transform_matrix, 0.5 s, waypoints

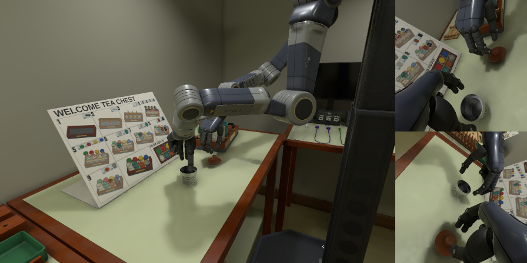R 376 218 62, 0 0 -100, 26 97 0, 31, tips 15 24 124, 24 70 125, 6 70 125, -10 40 66, -22 39 60. L 387 387 76, 0 0 -100, -71 70 0, 69, tips 15 -5 125, 24 -89 126, 6 -89 125, -10 -41 66, -22 -39 60. Base. Camera 48 896 368, 48 -82 -30, -87 -50 -3
right matrix: -0.966 0.258 0.000 0.376 0.258 0.966 0.000 0.218 0.000 0.000 -1.000 0.062; gripper: 0.031; thumb: 0.015 0.024 0.124; index: 0.024 0.070 0.125; middle: 0.006 0.070 0.125; ring: -0.010 0.040 0.066; little: -0.022 0.039 0.060
left matrix: -0.701 -0.713 0.001 0.387 -0.713 0.701 -0.004 0.387 0.002 -0.003 -1.000 0.076; gripper: 0.069; thumb: 0.015 -0.005 0.125; index: 0.024 -0.089 0.126; middle: 0.006 -0.089 0.125; ring: -0.010 -0.041 0.066; little: -0.022 -0.039 0.060
base: 0.000 0.000 0.000

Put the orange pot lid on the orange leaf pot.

right matrix: -0.966 0.258 0.000 0.376 0.258 0.966 0.000 0.215 0.000 0.000 -1.000 0.061; index: 0.024 0.069 0.126
left matrix: -0.701 -0.713 0.001 0.387 -0.713 0.701 -0.004 0.386 0.002 -0.004 -1.000 0.077; gripper: 0.070; thumb: 0.015 -0.004 0.125; little: -0.021 -0.039 0.060
